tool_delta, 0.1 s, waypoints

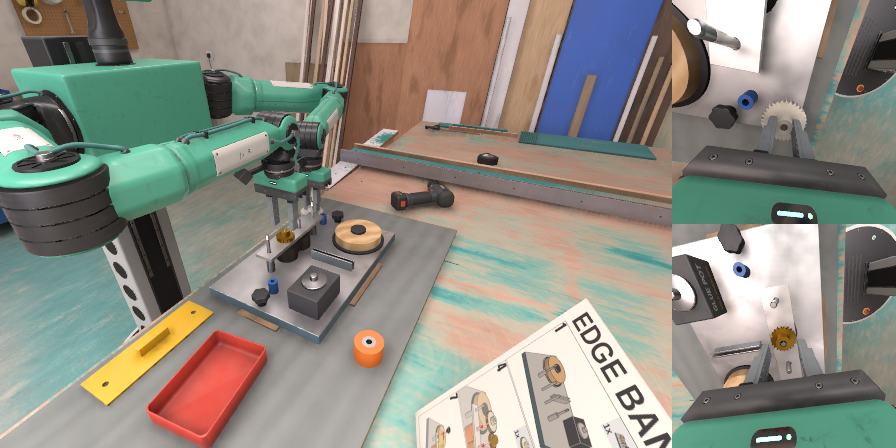R -121 382 652, 0 100 0, -88 0 48, 40. L -74 449 858, 0 100 0, -88 0 48, 22. Base. Camera 1317, 0 51 86, 100 1 0

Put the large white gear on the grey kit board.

R500500504501501500500 L500500502500500499517 B501501500
